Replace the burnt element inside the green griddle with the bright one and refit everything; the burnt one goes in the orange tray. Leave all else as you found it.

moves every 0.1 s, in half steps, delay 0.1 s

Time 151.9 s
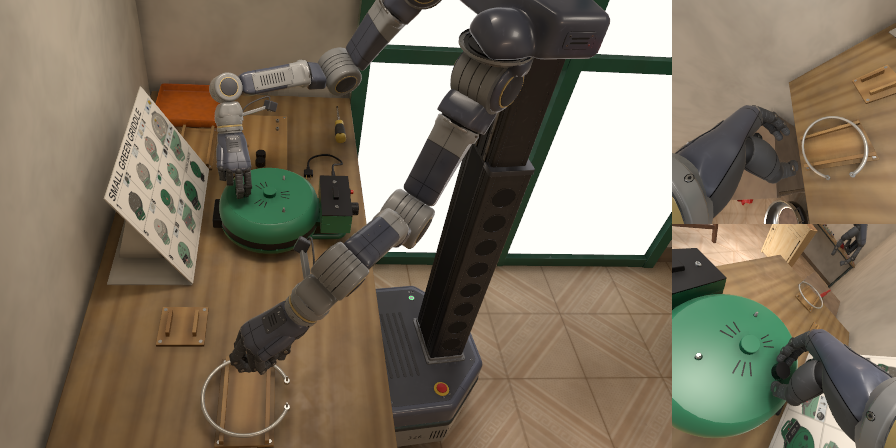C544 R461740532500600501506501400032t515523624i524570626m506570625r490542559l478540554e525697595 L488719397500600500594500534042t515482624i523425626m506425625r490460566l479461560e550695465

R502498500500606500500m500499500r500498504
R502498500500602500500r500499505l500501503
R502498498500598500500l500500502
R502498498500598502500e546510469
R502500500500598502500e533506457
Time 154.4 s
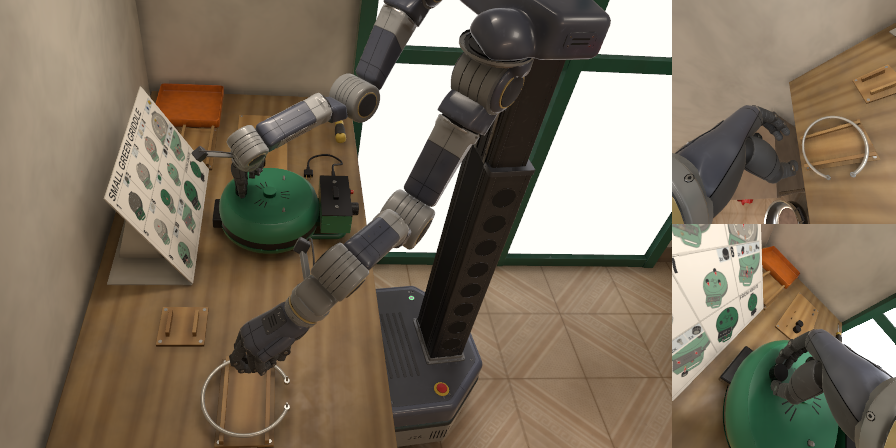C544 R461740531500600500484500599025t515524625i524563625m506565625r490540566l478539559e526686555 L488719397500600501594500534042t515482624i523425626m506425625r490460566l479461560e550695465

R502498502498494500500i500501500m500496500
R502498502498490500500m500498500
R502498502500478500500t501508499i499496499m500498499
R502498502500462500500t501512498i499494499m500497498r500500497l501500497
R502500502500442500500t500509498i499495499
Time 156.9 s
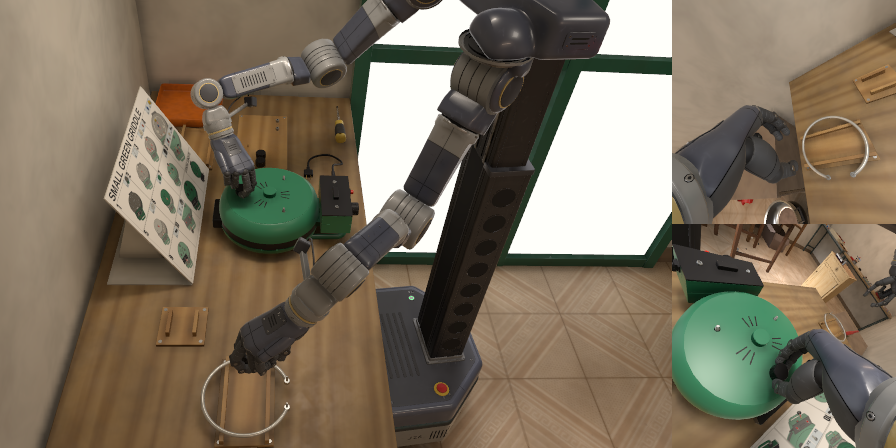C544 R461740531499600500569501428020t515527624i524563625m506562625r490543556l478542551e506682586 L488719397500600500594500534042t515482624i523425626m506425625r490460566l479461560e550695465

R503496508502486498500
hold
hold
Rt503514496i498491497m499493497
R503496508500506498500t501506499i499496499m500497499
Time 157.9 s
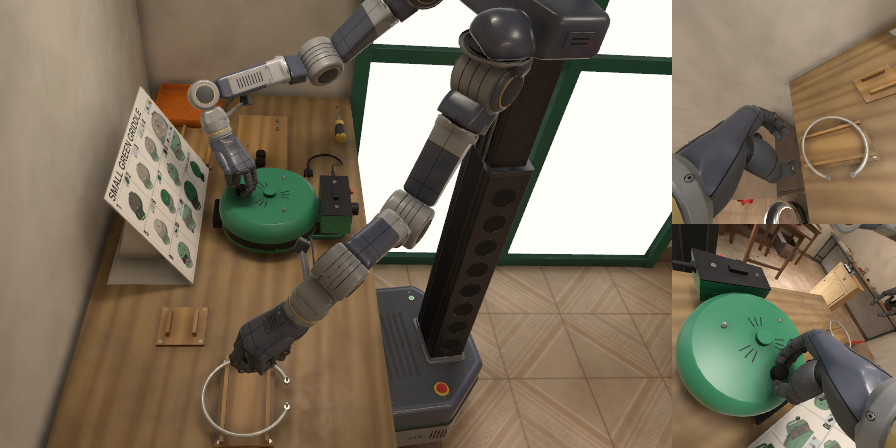C544 R461740531499600500566501425025t514525624i524565625m507565626r490543556l478542551e507683587 L488719397500600501594500534042t515482624i523425626m506425625r490460566l479461560e550695465

R502498504500604500500t500499500m500501499
R502496502500606500500t500501500
R500496500500606500500
R500498500500604500500
R502498500500602500500m499498500
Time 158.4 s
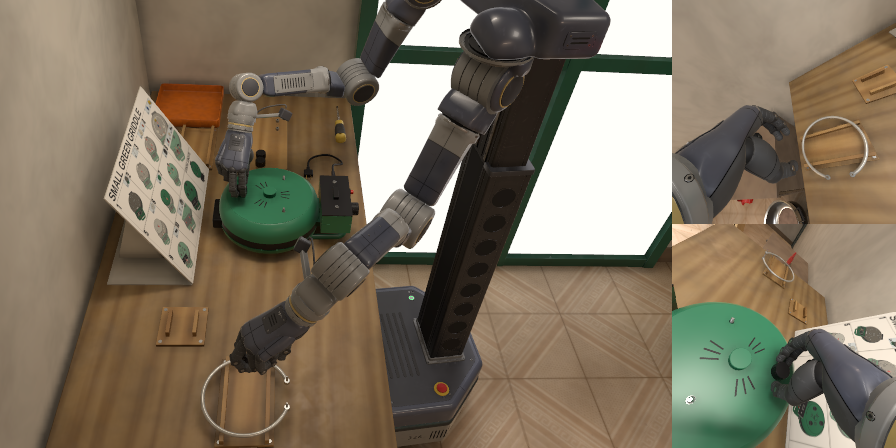C544 R461740532500600501466501406030t515523624i524568625m507568625r490543556l478542551e536701593 L488719397500600501594500534042t515482624i523425626m506425625r490460566l479461560e550695465

R502498500500600500500
R502498502500598502500e546512471
R502500502500596502500e533506459
R502500500500596500500i500502500m501502500r500500501l500500501e511498455
R502500500502600498500e490492449
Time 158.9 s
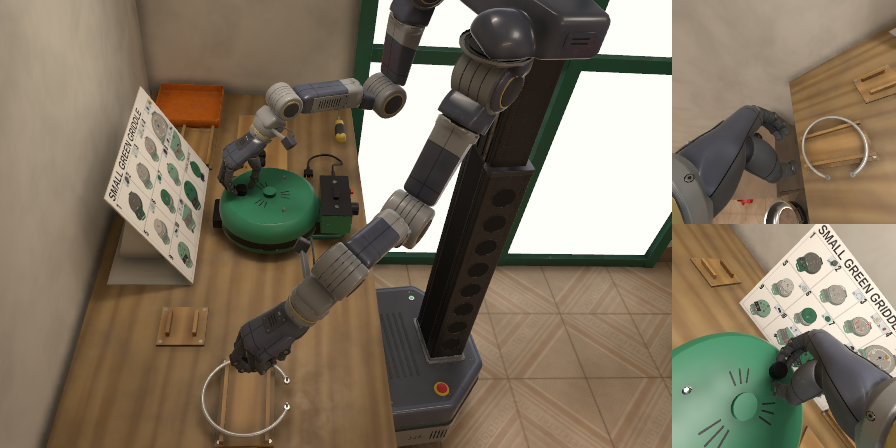C544 R461739532500600500407500464029t515523624i524568626m506567625r490543556l478542551e547704588 L488719397500600500594500534042t515482624i523425626m506425625r490460566l479461560e550695465

R502500500502604498500i500501500r500499502
R502500500502608500500m500501500r500498504l501497503
R502498500502608500500r500500504l501498503
R502498500500608500500i499500500r500500504l501498505
R502498500500608498500m500501500r500500503l501499504
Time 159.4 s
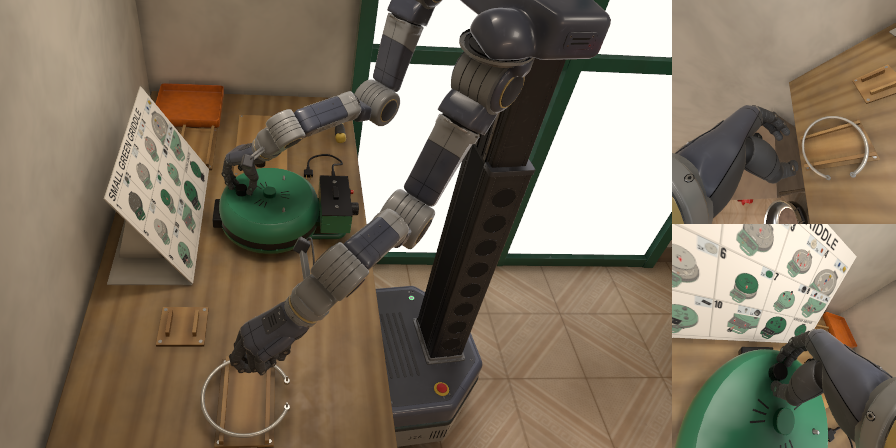C544 R461740532500600499425500567031t515523624i524570626m507569625r490542561l478540554e536697567 L488719397500600500594500534042t515482624i523425626m506425625r490460566l479461560e550695465

R504498500500594498500l501500504
R504496500500572500500r500500502l500500502
R504496502500546500500r500500502l500500502
R502498504500520500500
Rr500499501
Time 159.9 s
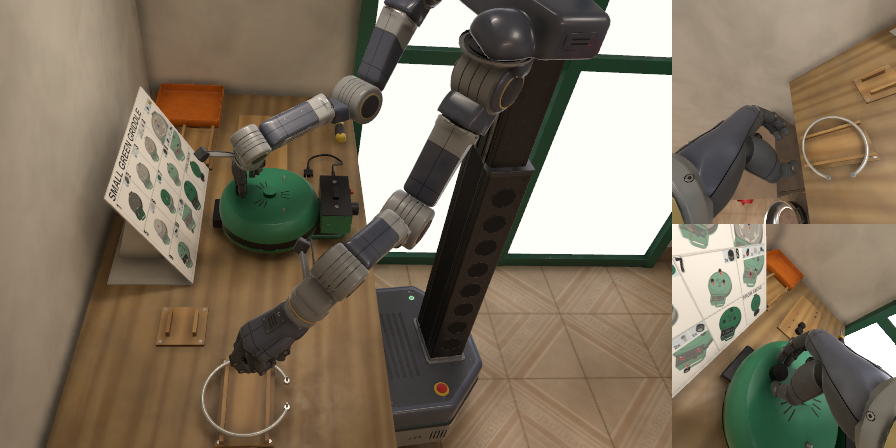C544 R461739531500600500483500599032t515523624i523570625m507570625r490541564l478539559e527686555 L488719397500600500594500534042t515482624i523425626m506425625r490460566l479461560e550695465

Rr500499501
hold
Rt500504500i500495500m500495500
hold
Rt500504500i500494500m500495500
R502498502500498500500t500499500i500494500m500495500
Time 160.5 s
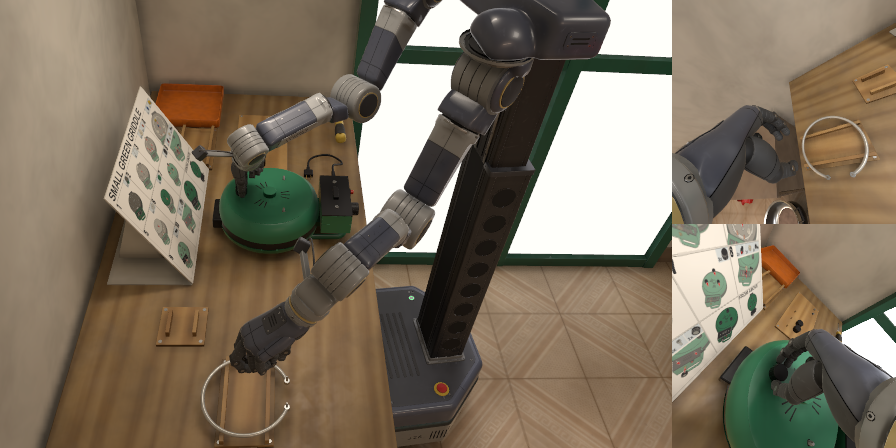C544 R461740531500600500485500599025t515526624i523566626m507566625r490540566l479539560e526686554 L488719397500600501594500534042t515482624i523425626m506425625r490460566l479461560e550695465

Ri500494500m500495500
R502498504500496500500i500500499m500495500
R502498502500494500500t501506499i500497499m500499499
R502500500500494500500t501513497i499494498m499497498r500500498l500501498
R502498500500484500500t501514497i499493498r500500497l501500497
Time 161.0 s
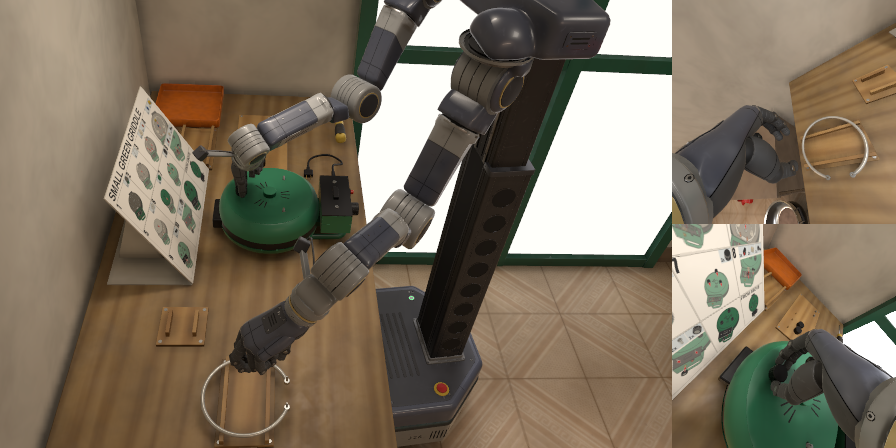C544 R461740532500600500481500598022t515525624i524563625m507562625r490540566l479539560e527687555 L488719397500600500594500534042t515482624i523425626m506425625r490460566l479461560e550695465

R502498502500470500500i499493498m500496498l501501497
R502498504500452500500i499492498m500495498r500500497l501501497
R502498504498434500500r500500497
R502498502498418500500l500500498
R502500502500404500500r500500497l500500498
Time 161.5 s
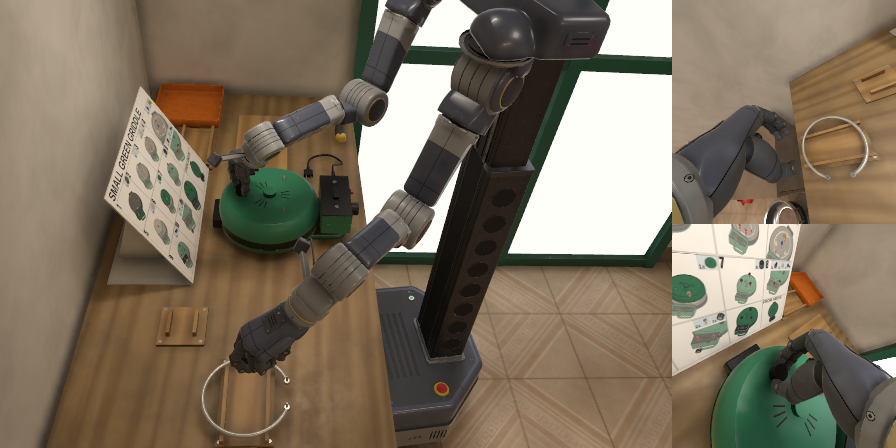C544 R461740532501600499441501580021t515527624i524562626m506562625r490541561l479540555e536696566 L488719397500600501594500534042t515482624i523425626m506425625r490460566l479461560e550695465

R504500502500398500500t500513497i498491497m500495498l500500498
R504500502500396500500t500515496m500494498r500501497l500501498
R504500502500398500500t500516495i498489496m500493497l500501498
R504500502498400500500t500515496
R504500502498400500500r500501499l500501499e509506543
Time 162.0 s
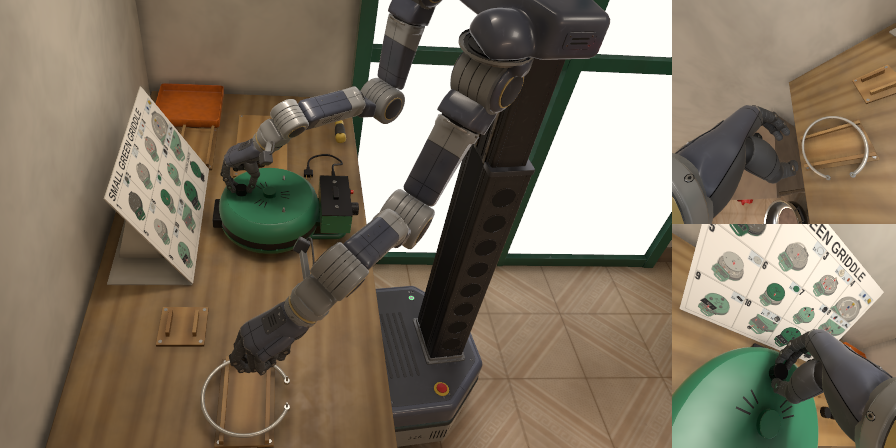C544 R461740531501600501400501496020t515528624i524563626m506562625r490541557l478541552e547703584 L488719397500600501594500534042t515482624i523425626m506425625r490460566l479461560e550695465

R504498502498400500500e485502543
R506498505498400500500e465496538
R504500504500400500500r499501499
R503502506500400498500
R503502506498398498500
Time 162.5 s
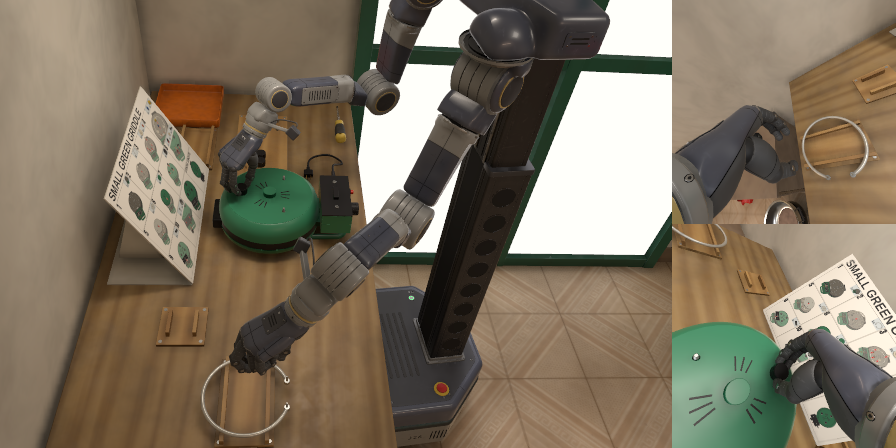C544 R461739531499600501446501416020t513528624i524563625m507563625r490542556l478542551e537701592 L488719397500600500594500534042t515482624i523425626m506425625r490460566l479461560e550695465

R503502506498396498500
R503500506500396498500
R503500506500396498500t504515496m499491497
R501500506500396496500
R501498506500402496500
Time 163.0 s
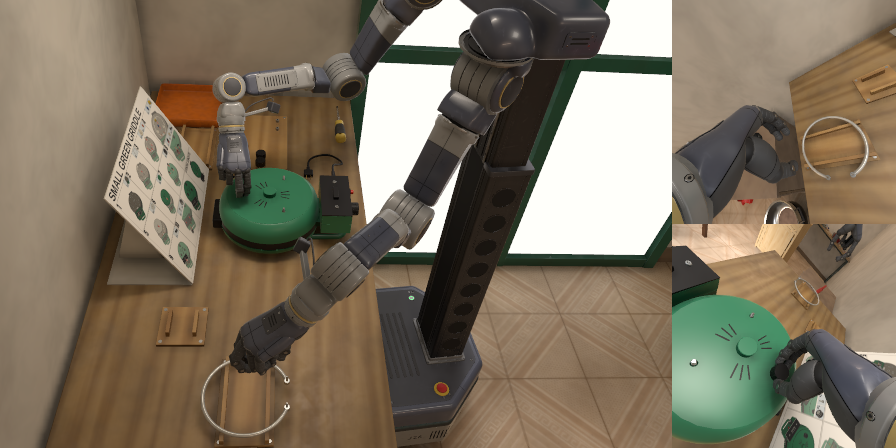C544 R461740531498600500531501405020t513528624i524562625m506563625r489543556l478542551e517692590 L488719397500600500594500534042t515482624i523425626m506425625r490460566l479461560e550695465

R503496506500422498500
R503494506500446498500
R501486508500474498500t503514496i498490497m500493497
R501480506
R501486506500500500500t502512497i499491498m500494498
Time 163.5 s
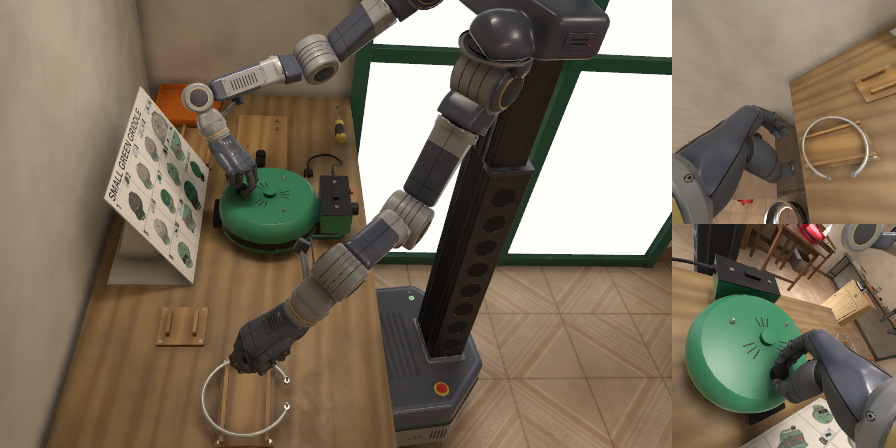C544 R461739531500600500581500442019t515528624i524562625m506562625r489543556l478542551e502678581 L488719397500600500594500534042t515482624i523425626m506425625r490460566l479461560e550695465

Rt501511497i499493498m500496498
hold
hold
hold
hold
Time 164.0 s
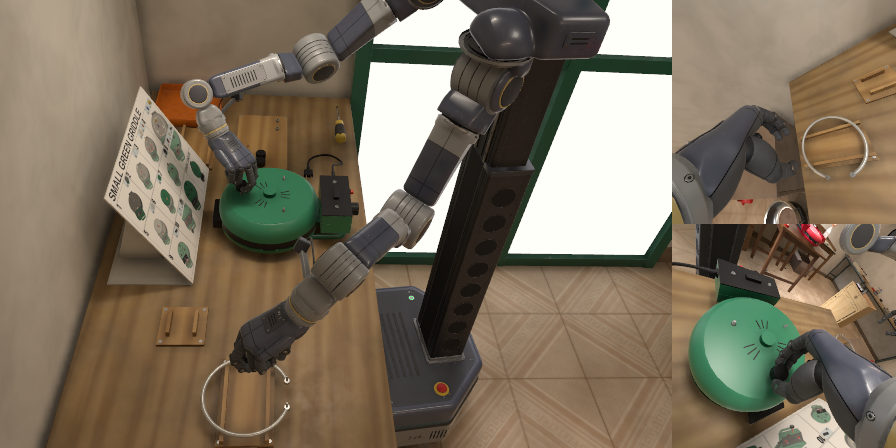C544 R461737532500600500581500442020t515527624i524562625m506561624r489543556l478542551e502677582 L488719397500600500594500534042t515482624i523425626m506425625r490460566l479461560e550695465

R504498502
hold
R504494502
R502478504
R503464508500504500500
R504464521500516500500
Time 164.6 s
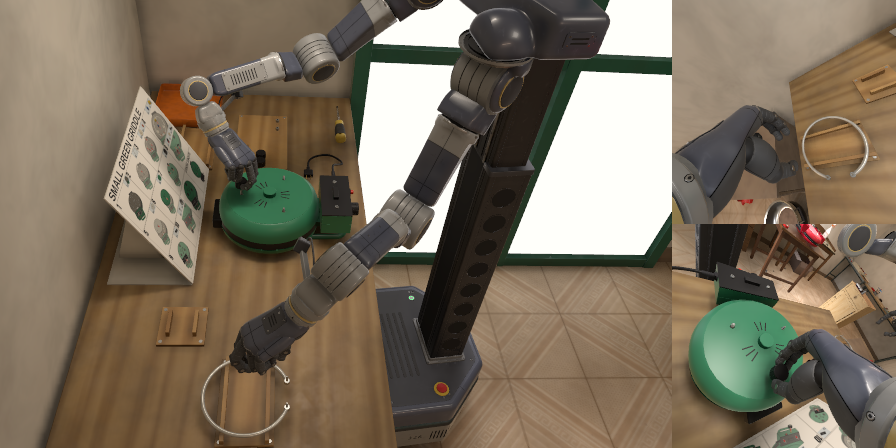C544 R461733532500600500581500441020t515527624i524562625m506561624r489543556l478542551e502678583 L488719397500600500594500534042t515482624i523425626m506425625r490460566l479461560e550695465

R504476537500528500500
R504490553500540500500
R505498565500550500500e546544556
R505502575500558500500t500512497m500496499
R507504581500564500500t500514497i499492498
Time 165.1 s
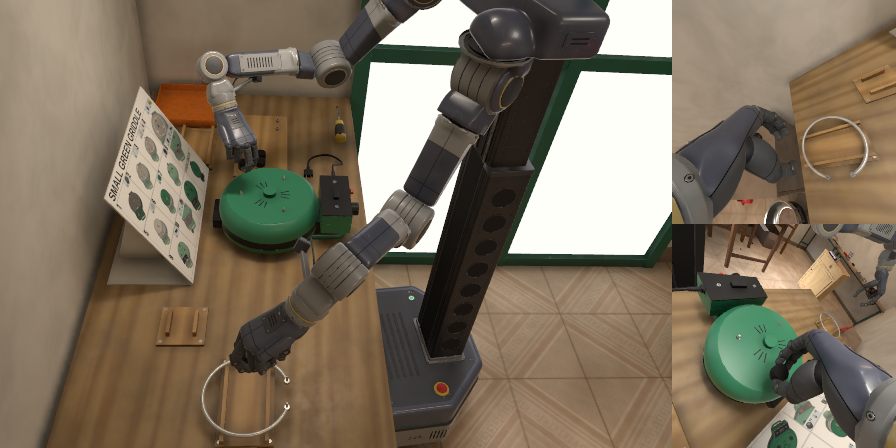C544 R462730547500600500550500413020t515527624i524562625m506561624r489543556l478542551e515690597 L488719397500600501594500534042t515482624i523425626m506425625r490460566l479461560e550695465

R507504583500566500500t501516496i499491497m500495498
R505504583500566500500t502516495i498490497m500493497
R505504583500566500500
R505508581500566500500
R505518579502566500500t502516496
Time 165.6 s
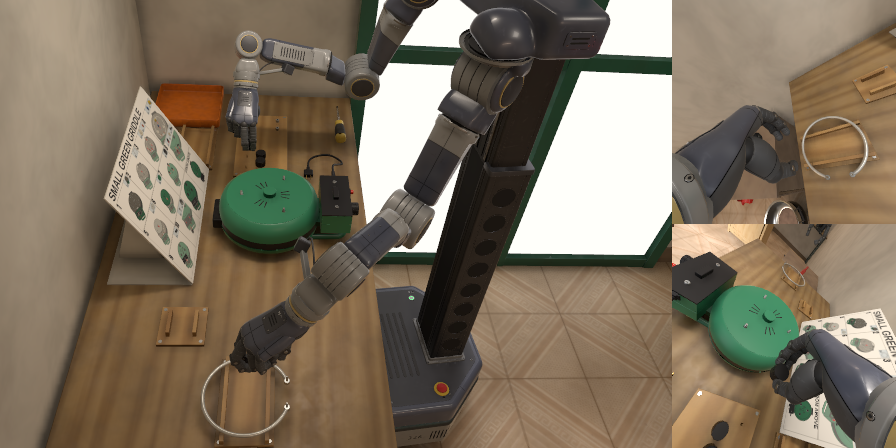C544 R463732570500600500487499401019t514528624i524562626m506561625r489543556l478542551e536700601 L488719397500600500594500534042t515482624i523425626m506425625r490460566l479461560e550695465

R505528575502568500500
R504538571500568500500
R504544569500566500500
R504546569502566500500
R504546567502566500500
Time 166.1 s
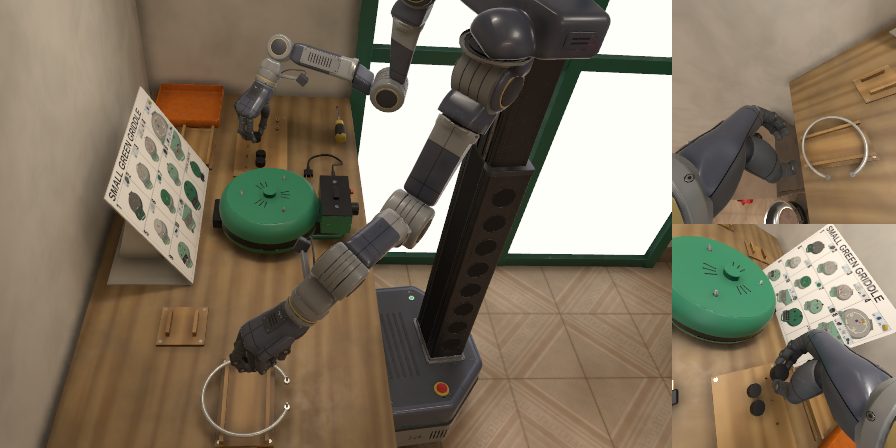C544 R464741588500600500434500425019t514527624i524562626m506561625r489543556l478542551e551704597 L488719397500600500594500534042t515482624i523425626m506425625r490460566l479461560e550695465

R504548567500566500500
R504546567500564500500
R505542563502560500500
R504538553502552500500
R502532538502538500500
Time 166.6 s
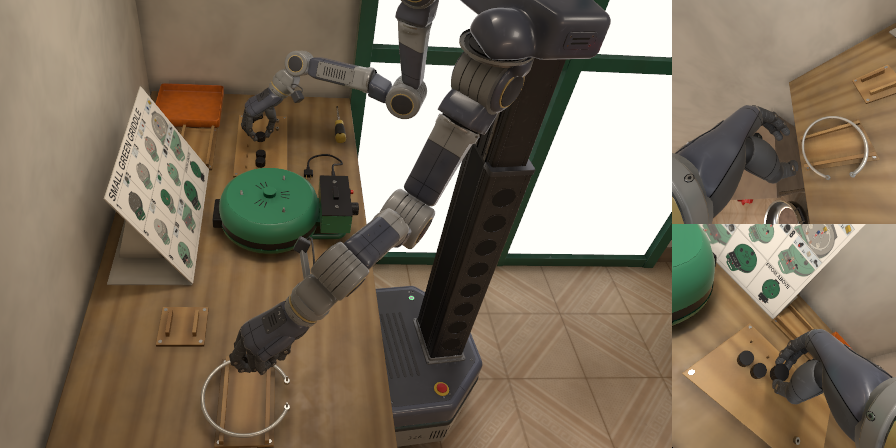C544 R465755607501600500402501481019t514527624i524562626m506561625r489543556l478542551e562704591 L488719397500600500594500534042t515482624i523425626m506425625r490460566l479461560e550695465

R501528524502524502500m500494498
R503530510500512502500t502511497i499493498m500496499
R502532504
R502528500
R502520500
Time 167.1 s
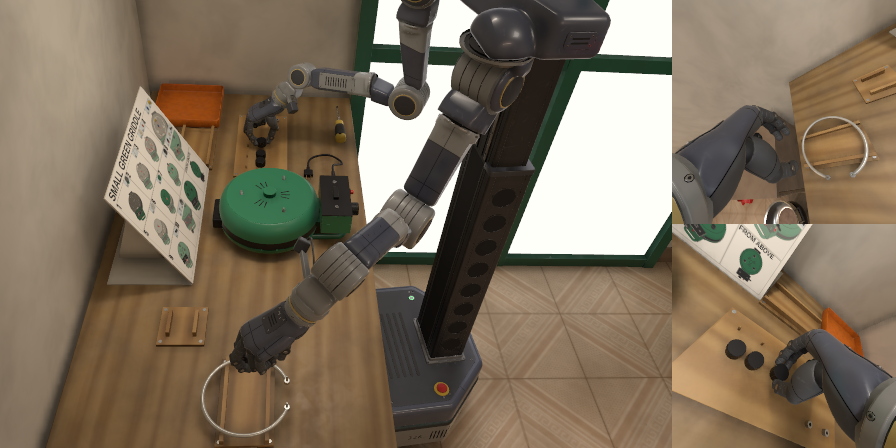C544 R465763611500600500400500493020t514527624i524562626m506562625r489543556l478542551e563704590 L488719397500600500594500534042t515482624i523425626m506425625r490460566l479461560e550695465

hold
hold
hold
Rt502510498 L500498518500504500500
Rt501505499i499497499m500498499 L499496540500508500500
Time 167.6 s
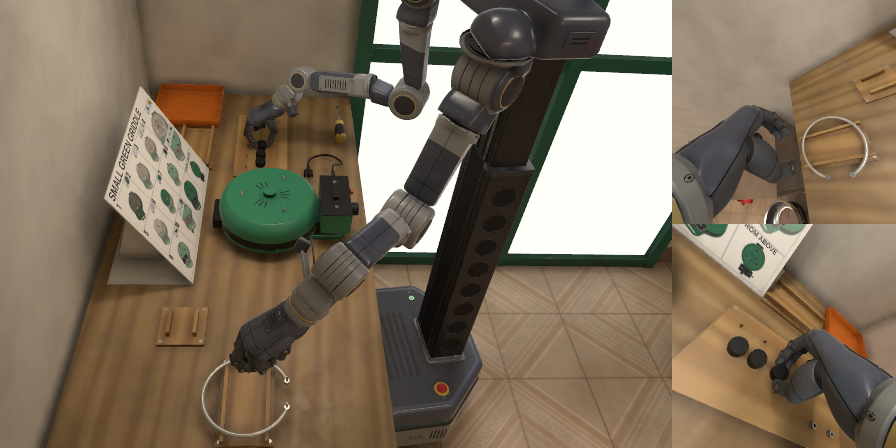C544 R465765611500600500400500493020t514527624i524562626m506562625r489543556l478542551e563704590 L488719398500600500594500533042t515482624i523425626m506425625r490460566l479461560e550695465

Rt500499500i500501500m500501500 L498494568500514500500
Rt500498500i500502500m500502500 L494492590500520500500
Rt500497500i500503500m500503500 L494492606500524500500
Rt500497500i500504500m500504500 L493492616500526500500
Rt500496500i500507500m500507500r500498502l500499501 L493494618500528500500
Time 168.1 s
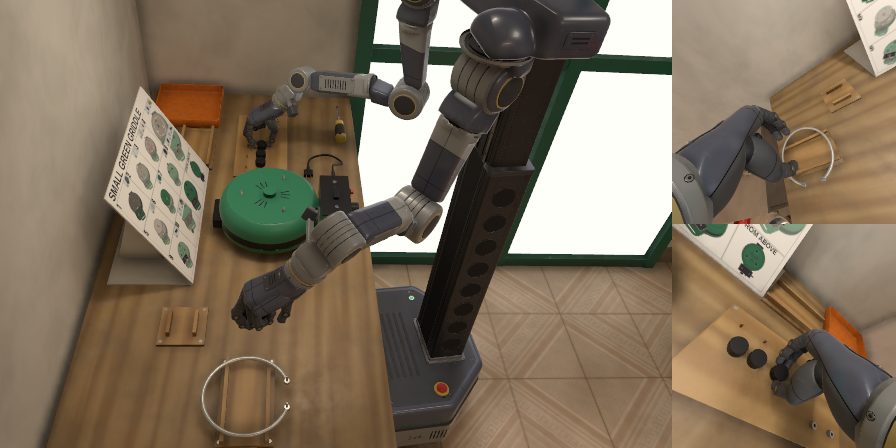C544 R465765611500600500400500493026t514524624i524565626m506564625r489543556l478542551e563704590 L487718421500600500599500516042t515482624i523425626m506425625r490460566l479461560e556699473

R500498500t500499500m500506500r500498506l501498505 L493494618502528500500
R500488500r500500505l500499503 L493492616502526500500
R502476500r500500503l501499505 L493492616500526500500
R504462500r500500502l501499504 L493492618502528500500
R504446500500498500500r500500502 L493492618502528500500
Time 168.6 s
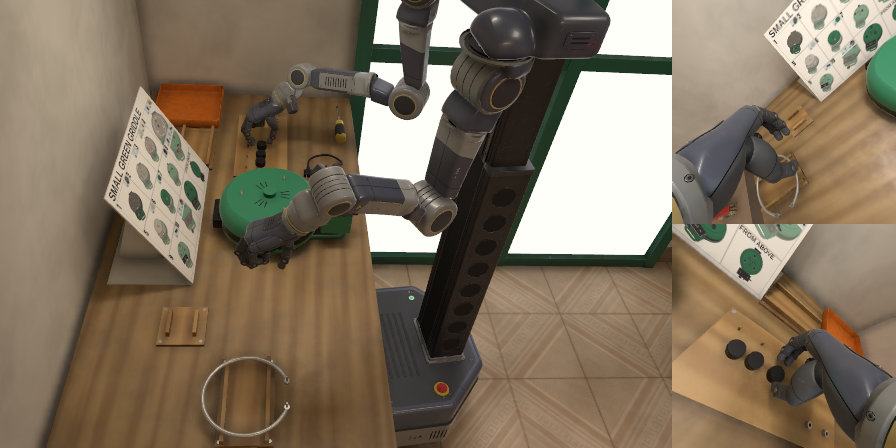C544 R465760611500600500400500493034t514522624i524571626m506571625r490541562l478540557e564704590 L484715457500600500599500487042t515482624i523425626m506425625r490460566l479461560e566703484

R508426499500488498500r500500502l500500502 L493492616500526500500
R514408500500478498500r500500502l500500501 L493494616500526500500
R522402501500464500500r500500502 L493494616502526500500
R530402501500452500500 L493492616502526500500
R534402502500448500500 L495492616502526500500
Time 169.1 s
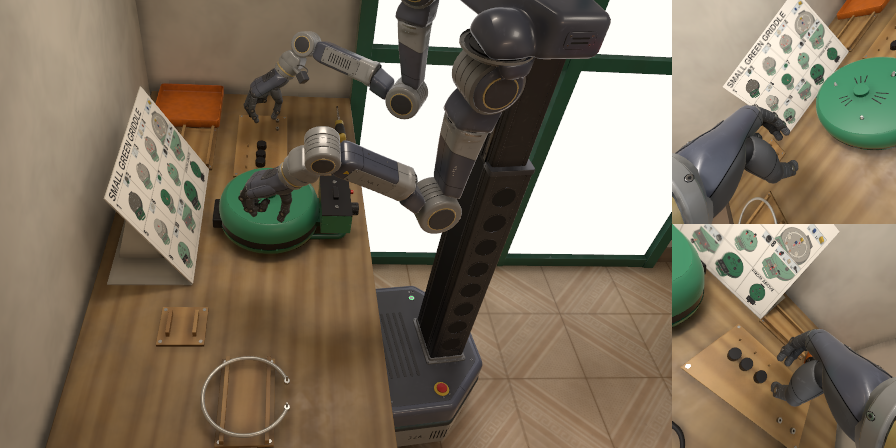C544 R468738610500600501404500471034t514522624i524571626m506571625r490541565l478539559e562705591 L482714486500600500594500465042t515482624i523425626m506425625r490460566l479461560e569704486

R532402502498448500500r500499501 L493492616500528500500
R532408502498450500500 L493492616500528500500
R528418501500454498500 L493492614502526500500
R522438501500464498500 L494492608502524500500
R516458500498476500500e473492529 L495494596502522502500
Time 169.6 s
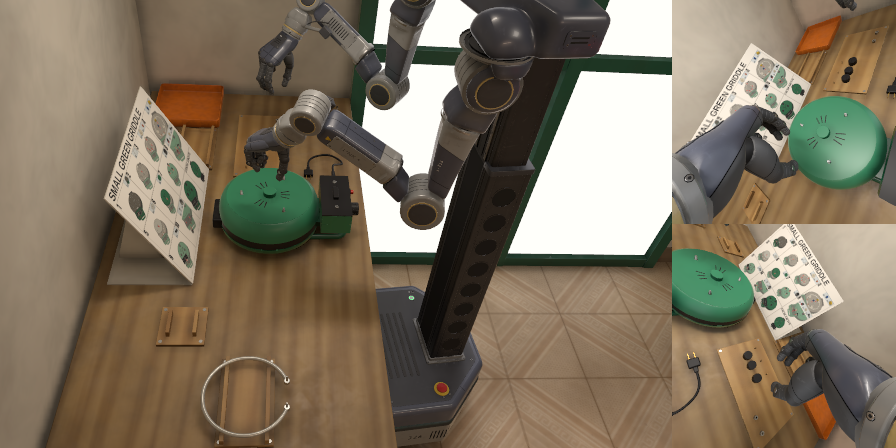C544 R477713611500600501428500430034t514522624i524571626m506571625r490540566l478539559e547703600 L479712522501600500580499440042t515482624i523425626m506425625r490460566l479461560e560702487

R508478499t501500500 L498494570502516502500
R504492498 L501496544500510500500
L502498520
R502498498 L502498504502502500500
hold
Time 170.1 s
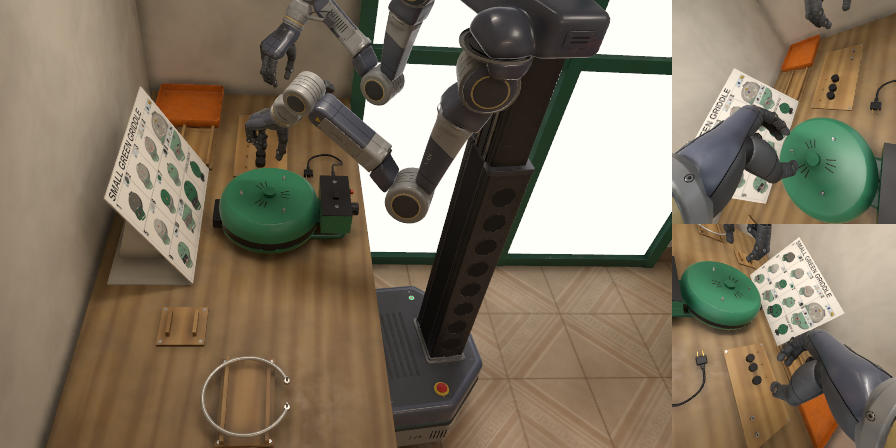C544 R478710611500600500432500427034t515522624i524571626m506571625r490540566l478539559e546703602 L478711533500600500574500433042t515482624i523425626m506425625r490460566l479461560e556701489

hold
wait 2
L502500496
R502500496 L503500494
L503500494
R502498496
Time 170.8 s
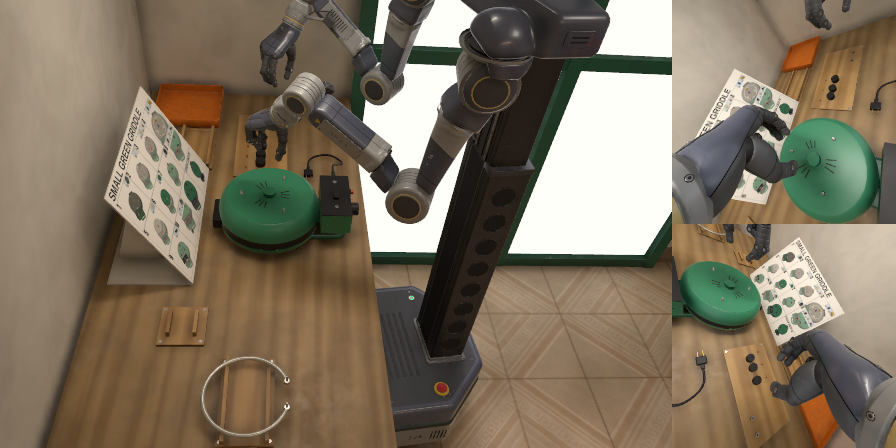C544 R478710611500600500432500427034t515522624i524571626m506571625r490540566l478539559e546703602 L478711533500600500574500433042t515482624i523425626m506425625r490460566l479461560e556701489

hold
hold
R504502498 L504502498
R504512498e500512502 L504512498e500514502
R502526498e498530504 L502528498e498530502
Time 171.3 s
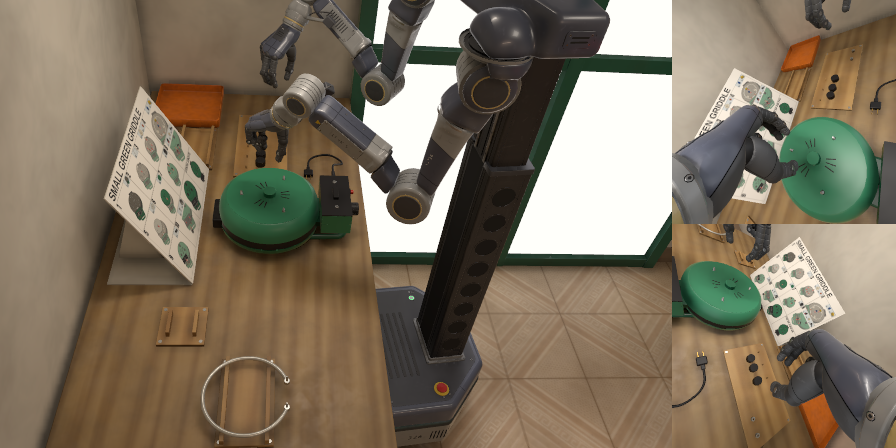C544 R478711611500600500432500427034t515522624i524571626m506571625r490540566l478539559e547703601 L478712532500600500574500433042t515482624i523425626m506425625r490460566l479461560e556701489

R502540498e498540502 L502542498e498540500
R502550500e502542498 L500548498e502542498
R502550500e502542496 L502548500e504542500
R502542498e498540500 L504542500e502540500
R502536498e498540502 L504538498e498540500
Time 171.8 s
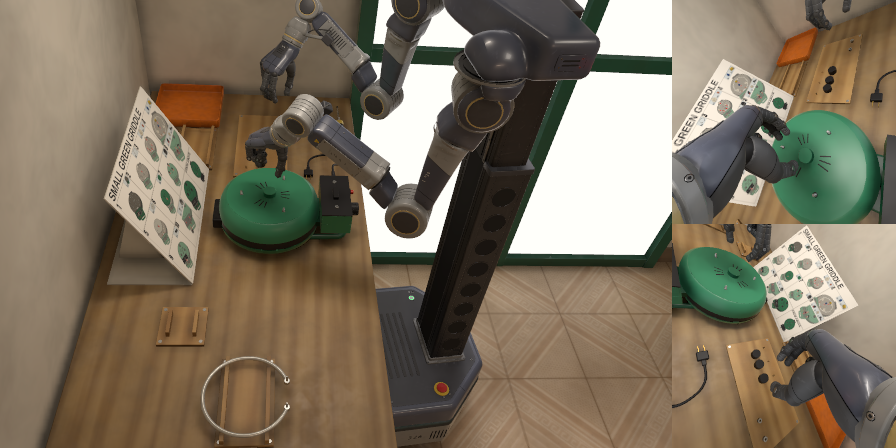C544 R478725610500600500432500427034t515522624i524571626m506571625r490540566l478539559e547716601 L478726533500600500574500433042t515482624i523425626m506425625r490460566l479461560e557714489

R502534498e496540504 L502536498e498540500
R502528498e491538505 L502528498e492538501
Re491524505 L502514498e492524501
hold
hold
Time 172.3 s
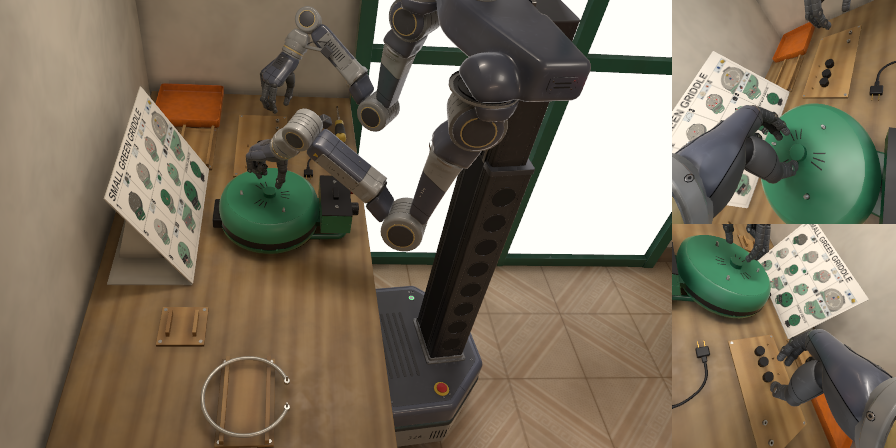C544 R478730610500600500432500427034t515522624i524571626m506571625r490540566l478539559e546723602 L478732532500600500574500433042t515482624i523425626m506425625r490460566l479461560e556722489

hold
R502502498 L502500498
hold
L500508498
L500520498
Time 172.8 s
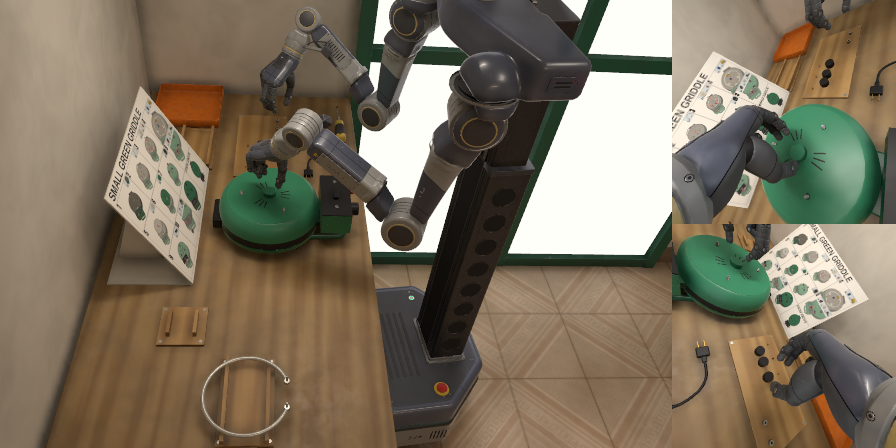C544 R478731610500600500432500427034t515522624i524571626m506571625r490540566l478539559e546723602 L478732532500600500574500433042t515482624i523425626m506425625r490460566l479461560e556722489

L500530498
L502538498
L502534498
L502524498
L502512498
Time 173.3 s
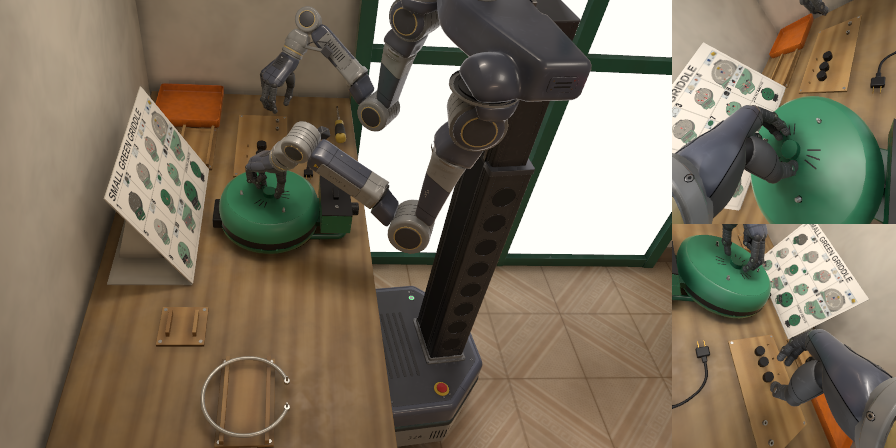C544 R478731610500600500432500427034t515522624i524571626m506571625r490540566l478539559e546723602 L478741532500600500574500433042t515482624i523425626m506425625r490460566l479461560e561723488

hold
hold
Lt500494500i500506500m500505500
L502500500
Lt500494500i500506500
Lt500495500i500506500m500505500
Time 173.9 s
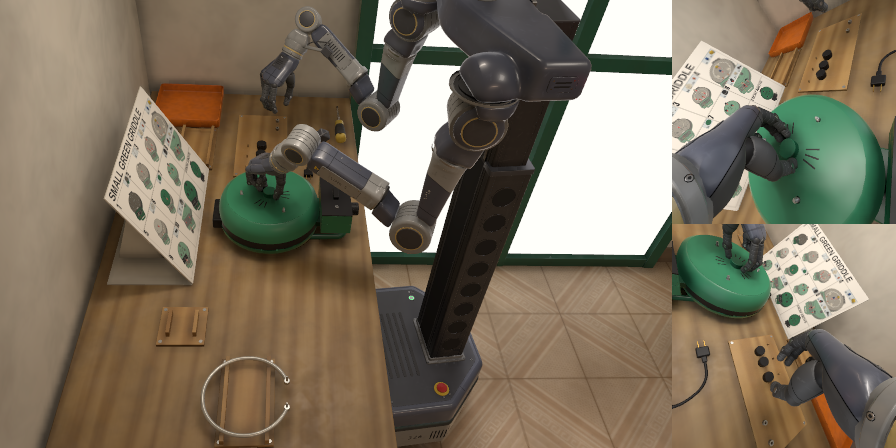C544 R478731610500600500432500427034t515522624i524571626m506571625r490540566l478539559e546723602 L478741532500600500574500433033t515477625i523430626m506430625r490460566l479461560e561723488

Lt500495500i500506500
Lt501500500i500506500m500505500
Li500501499m501505500
hold
Lt500494499i500504499m500500499
Lt501489498i500506499m500501499r500500498l500500498
Lt501488498i500506499m499502499r500500497l501500497
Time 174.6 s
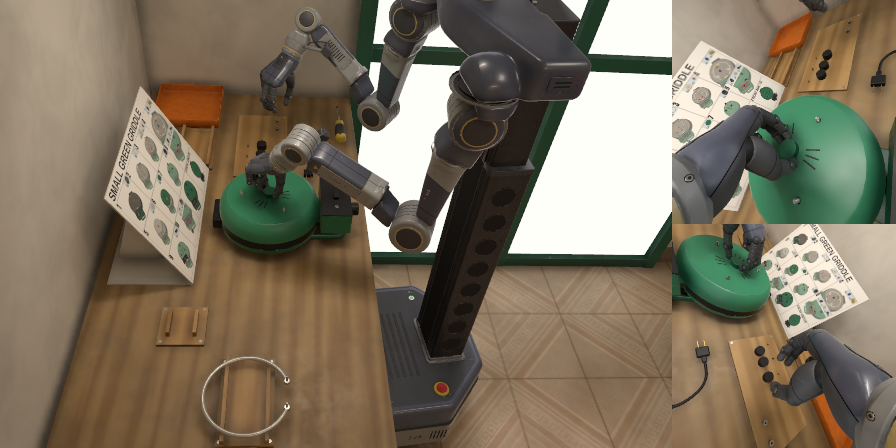C544 R478731610500600500432500427034t515522624i524571626m506571625r490540566l478539559e546723602 L478741532500600500574500433026t515476625i524435625m506435625r490460566l478461559e561723488

Lt501490498i499506499m500503499r500500497
Lm500504499r500500497l501499497
Lr500500497
Lr500500497l500500498
L502500498m500503499r500500497l500500498
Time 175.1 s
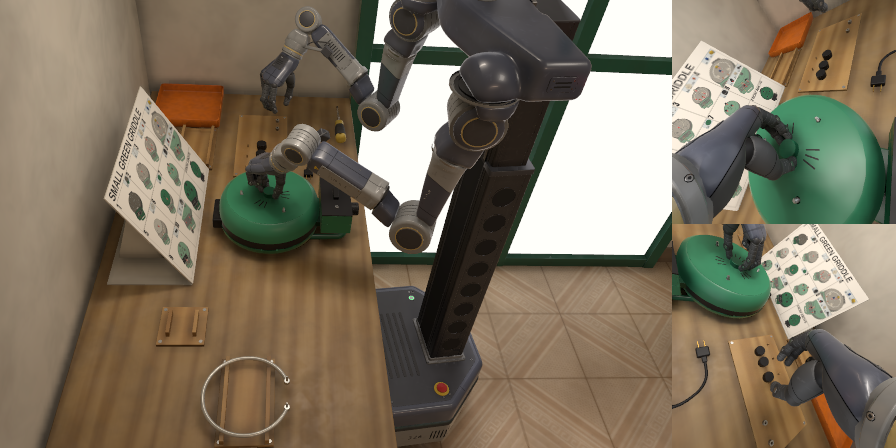C544 R478731610500600500432500427034t515522624i524571626m506571625r490540566l478539559e546723602 L478741532500600500574500433025t515475625i524436626m506435625r490460561l479460555e561723488

L502492498
L502484498r500499498l500499498
L502476498
L502470498
L500456500r499499499l500499499
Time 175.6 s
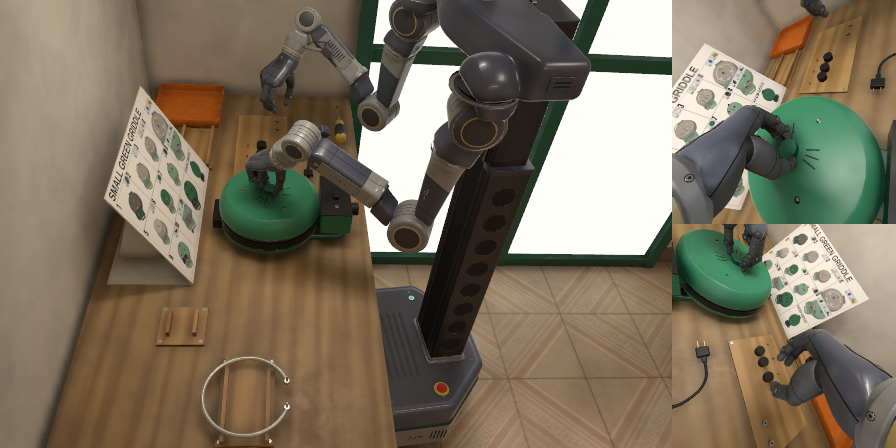C544 R478731610500600500432500427034t515522624i524571626m506571625r490540566l478539559e546723602 L478737532500600500574500433025t515475625i524435626m506435625r491459558l479459552e559722489

L500444500
L498438498
L500436496r500499499
L508446483
L516462468
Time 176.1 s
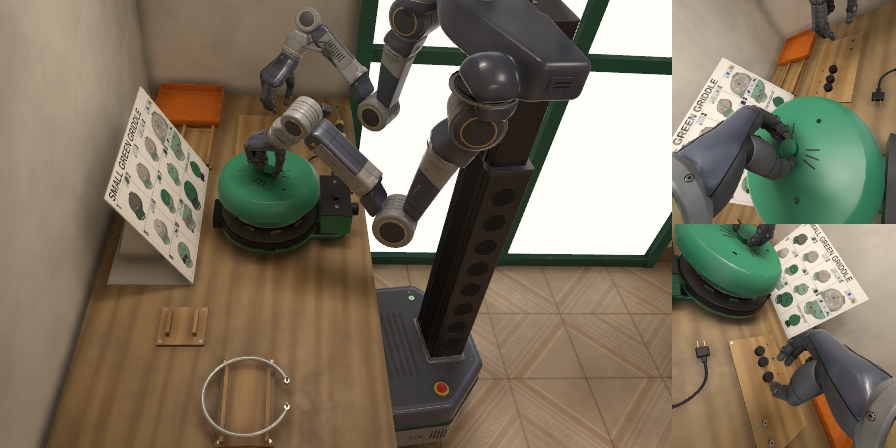C544 R478731610500600500432500427034t515522624i524571626m506571625r490540566l478539559e546723602 L478723532500600500574500433025t515475625i524435626m506435625r490458557l478458552e551720489

L524480448
L532494433
L537500420
L543502410
L545502407
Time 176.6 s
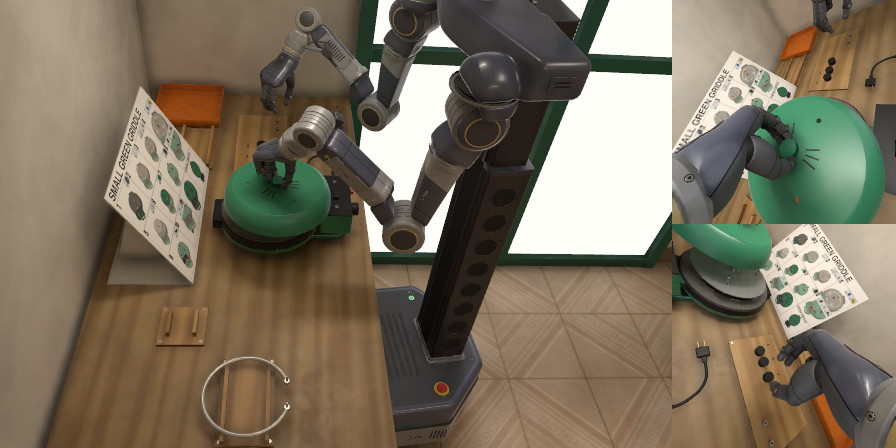C544 R478731610500600500432500427034t515522624i524571626m506571625r490540566l478539559e546723602 L485719514500600500574500433025t515475625i524435626m506435625r490458557l478458552e555721486

L545502407
R502498500 L543500406
L543502408
L542508414
L537518420
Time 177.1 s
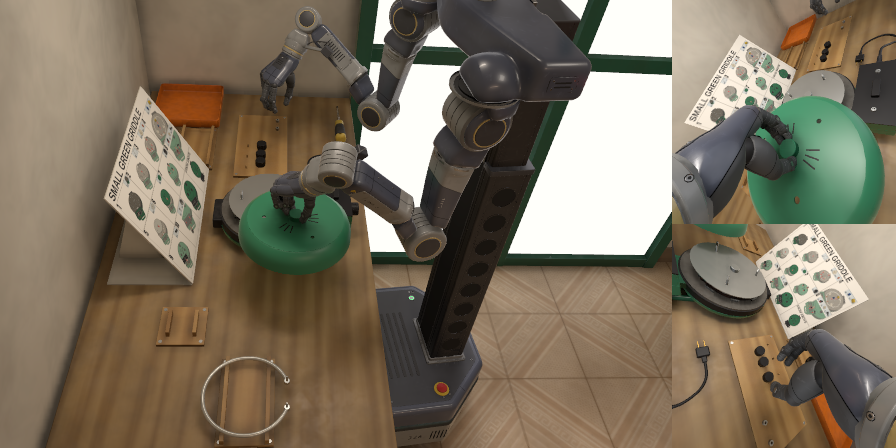C544 R478730610500600500432500427034t515522624i524571626m506571625r490540566l478539559e546723602 L498721486500600501574501433025t515475625i524435626m506435625r490458557l478458552e565724484

L532538431
L526560445
L521576456498500500500
L518584464
L515586472
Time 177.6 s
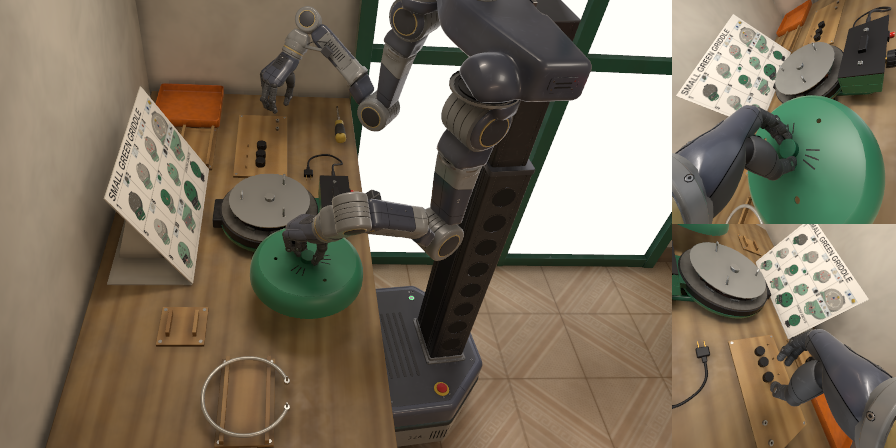C544 R478730610500600500432500427034t515522624i524571626m506571625r490540566l478539559e546723602 L505739471500600500574500433025t515475625i524435626m506435625r490458557l478458552e576725488

L510580481
L505560491
L502540498
L502526500
L502518500
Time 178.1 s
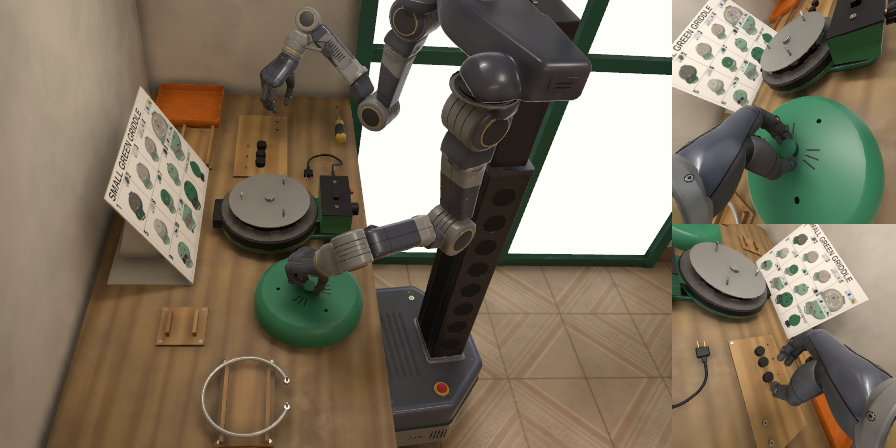C544 R478730610500600500432500427034t515522624i524571626m506571625r490540566l478539559e546723602 L506754469500600500574500433025t515475625i524435626m506435625r490458557l478458552e581725491

L502508500
hold
L502502500
hold
Lt502490498
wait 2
Lt501495499i500503499m500502499
Lt499500500i500501500m500501500
Lt500502500i500498500m500498500
Lt500503500i500497500m500497500
Lt500503500i500495500m500495500
